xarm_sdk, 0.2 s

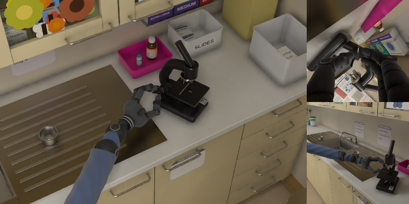R 547 -881 88, -31 -95 -9, 66 -28 70, 20, tips 0 -22 176, 15 21 178, -15 20 178. Camera 205 456 1602, 17 -64 -75, -97 -26 1
arm.set_servo_cartesian([546.8, -880.5, 87.9, 97.4, 45.1, -12.7])
arm.set_gripper_position(114)
arm.move_thumb(0.0, -22.3, 176.4)
arm.move_index(15.2, 20.7, 178.1)
arm.move_middle(-15.2, 20.5, 178.3)

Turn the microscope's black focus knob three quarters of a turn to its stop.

arm.set_servo_cartesian([545.6, -885.2, 87.5, 97.4, 45.1, -12.7])
arm.set_gripper_position(116)
arm.move_thumb(0.0, -22.3, 176.7)
arm.move_index(15.2, 21.0, 178.2)
arm.move_middle(-15.2, 20.9, 178.4)
